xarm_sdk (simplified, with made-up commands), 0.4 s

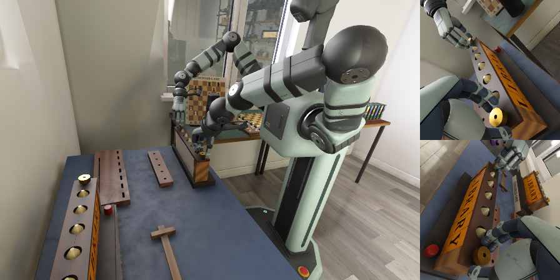R 454 -210 131, 1 0 -100, 22 98 0, 30, tips 13 18 105, 20 61 105, 5 61 105, -8 34 56. L 408 63 131, 0 0 -100, -30 95 0, 31, tips 12 -17 104, 20 -61 105, 5 -61 105, -8 -34 55. Base. Camera 562 669 463, -25 -88 -41, -97 23 10
right.set_servo_cartesian([453.8, -209.9, 131.1, -180.0, 0.3, 167.4])
right.set_gripper_position(321)
right.move_thumb(13.0, 17.7, 104.5)
right.move_index(20.2, 60.8, 104.8)
right.move_middle(5.3, 60.8, 105.3)
right.move_ring(-8.2, 33.5, 55.6)
left.set_servo_cartesian([408.0, 63.2, 131.3, 179.8, 0.1, -162.5])
left.set_gripper_position(328)
left.move_thumb(12.2, -17.4, 104.1)
left.move_index(19.7, -61.4, 105.0)
left.move_middle(4.9, -60.6, 104.9)
left.move_ring(-8.1, -33.8, 55.0)
base.move(0.0, 0.0, 0.0)

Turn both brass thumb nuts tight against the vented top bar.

right.set_servo_cartesian([453.7, -209.9, 131.0, -180.1, 0.5, 214.9])
right.set_gripper_position(323)
right.move_thumb(13.0, 18.0, 104.5)
right.move_middle(5.2, 60.9, 105.3)
right.move_ring(-8.2, 33.6, 55.0)
left.set_servo_cartesian([409.4, 62.3, 131.9, 180.0, 0.3, -114.8])
left.move_thumb(12.4, -17.5, 104.2)
left.move_index(19.8, -62.2, 105.0)
left.move_middle(4.9, -60.6, 105.0)
left.move_ring(-8.0, -33.8, 54.8)
base.move(-0.1, -0.1, 0.0)
